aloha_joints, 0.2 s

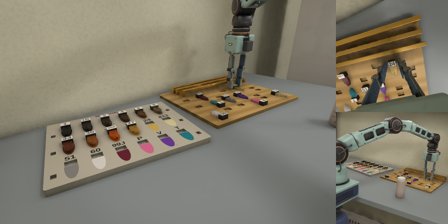R joints 25 62 -7 44 7 72 -24, 640 -318 38, 3 0 -100, -12 -99 0, 36. Torso joints 352. Base. Camera 156 405 275, 73 -56 -40, -62 -78 -4
[0.440, 1.086, -0.123, 0.774, 0.128, 1.258, -0.415, 0.26, 0.352, 0.000, 0.000, 0.000]

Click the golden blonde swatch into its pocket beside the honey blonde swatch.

[0.440, 1.085, -0.123, 0.775, 0.128, 1.257, -0.415, 0.00, 0.352, 0.000, 0.000, 0.000]
